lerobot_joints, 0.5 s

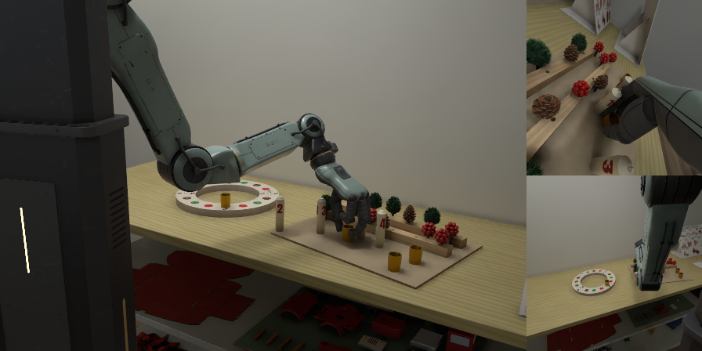R joints 40 18 86 -36 -94 72, 421 -439 41, 0 0 -100, -47 -88 0, 24, tips 20 34 149, 31 78 150, 8 77 150, -13 48 80. Torso joints 647. Base. Camera -813 -559 506, 93 26 -26, 27 -96 1
{"j1.pos": 40.1, "j2.pos": 17.5, "j3.pos": 86.4, "j4.pos": -36.3, "j5.pos": -94.0, "j6.pos": 72.2, "grip.pos": 21, "thumb_x.pos": 19.7, "thumb_y.pos": 34.0, "thumb_z.pos": 148.9, "index_x.pos": 31.2, "index_y.pos": 77.7, "index_z.pos": 150.0, "middle_x.pos": 8.2, "middle_y.pos": 76.6, "middle_z.pos": 150.5, "ring_x.pos": -13.3, "ring_y.pos": 48.5, "ring_z.pos": 79.7, "t1.pos": 646.8, "forward.pos": 0.0, "left.pos": 0.0, "turn_left.pos": 0.0}

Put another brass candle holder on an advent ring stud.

{"j1.pos": 40.1, "j2.pos": 17.5, "j3.pos": 86.3, "j4.pos": -36.3, "j5.pos": -94.0, "j6.pos": 72.2, "grip.pos": 6, "thumb_x.pos": 20.5, "thumb_y.pos": 44.6, "thumb_z.pos": 146.7, "index_x.pos": 31.2, "index_y.pos": 72.8, "index_z.pos": 150.0, "middle_x.pos": 8.2, "middle_y.pos": 70.3, "middle_z.pos": 148.3, "ring_x.pos": -13.3, "ring_y.pos": 48.5, "ring_z.pos": 76.2, "t1.pos": 646.8, "forward.pos": 0.0, "left.pos": 0.0, "turn_left.pos": 0.0}
